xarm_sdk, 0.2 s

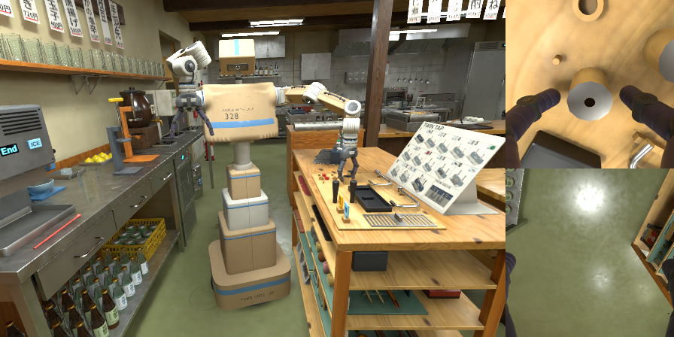R 490 -283 1140, 0 0 -100, 0 100 0, 126, tips 0 -74 146, 0 74 147. L 512 385 888, 0 0 -100, -29 96 1, 52, tips 0 35 146, 0 -34 146. Base. Camera 1482 -296 1296, -93 23 -30, 25 97 -4
right.set_servo_cartesian([489.6, -283.3, 1139.8, -180.0, -0.1, -179.9])
right.set_gripper_position(850)
right.move_thumb(0.0, -74.4, 146.1)
right.move_index(0.0, 73.7, 146.7)
left.set_servo_cartesian([512.3, 385.0, 888.1, 179.7, -0.1, -162.9])
left.set_gripper_position(351)
left.move_thumb(0.0, 34.8, 145.9)
left.move_index(0.0, -33.9, 146.3)
base.move(0.0, 0.0, 0.0)

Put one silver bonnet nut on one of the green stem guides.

right.set_servo_cartesian([489.3, -283.6, 1139.8, -180.0, -0.2, -179.9])
left.set_servo_cartesian([512.4, 385.1, 888.3, 180.1, 0.1, -162.9])
left.set_gripper_position(339)
left.move_thumb(0.0, 32.4, 145.9)
left.move_index(0.0, -31.6, 146.4)
base.move(-0.1, 0.0, 0.0)
